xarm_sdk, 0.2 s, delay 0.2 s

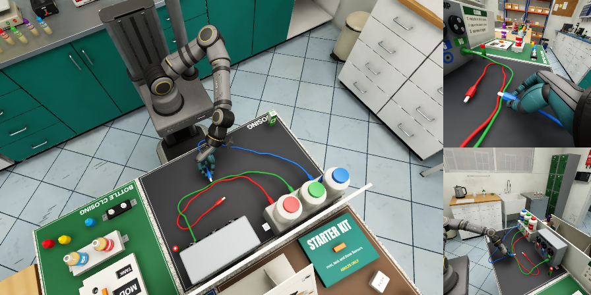R 478 27 41, 60 -9 -80, -13 -99 1, 3, tips 14 28 104, 14 51 105, 6 37 53. Base. Camera 814 -18 899, -43 14 -89, 43 90 -6
arm.set_servo_cartesian([478.5, 26.8, 41.2, 179.3, -37.3, -7.0])
arm.set_gripper_position(35)
arm.move_thumb(13.8, 28.1, 104.3)
arm.move_index(14.1, 50.6, 105.3)
arm.move_middle(5.8, 37.4, 53.2)
base.move(0.0, 0.0, 0.0)

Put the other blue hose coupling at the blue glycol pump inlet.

arm.set_servo_cartesian([544.1, -9.8, 99.9, 185.9, -35.0, -5.8])
arm.set_gripper_position(0)
arm.move_thumb(15.2, 45.5, 98.3)
arm.move_index(16.1, 33.6, 98.3)
arm.move_middle(5.8, 37.5, 53.0)
base.move(0.1, 0.1, 0.0)
